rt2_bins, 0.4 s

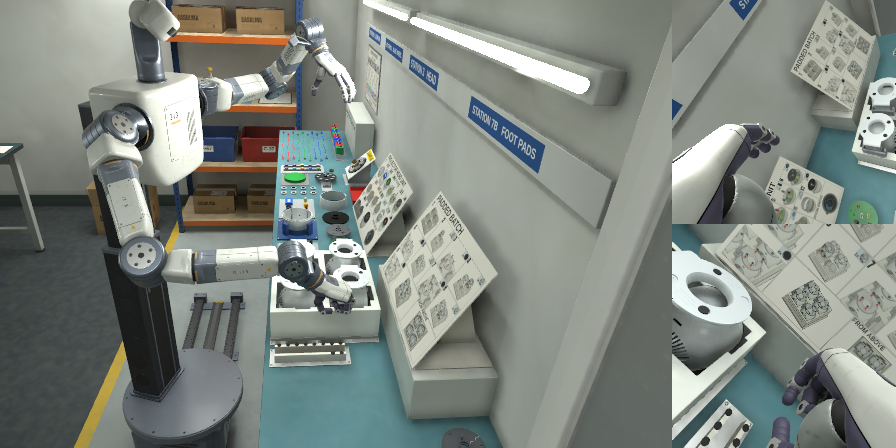R 649 -230 156, 5 3 -100, 87 49 6, 5, tips 18 33 106, 18 62 108, 6 43 74, -10 41 66, -22 40 59. L 470 342 573, 0 0 -100, -93 38 0, 96, tips 15 21 118, 21 -114 119, 4 -115 121, -13 -115 117, -28 -113 96. Base. Camera 858 -1173 929, -20 86 -47, 97 24 4

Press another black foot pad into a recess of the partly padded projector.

0 128 124 64 128 128 128 243 128 128 128 128 128 128 128 128 128 128 128 128 128 128 128 128 128 128 128 128 128 0 128 128 128 128 128 128 128 128 128 128 128 128 128 128 128 128 128 128
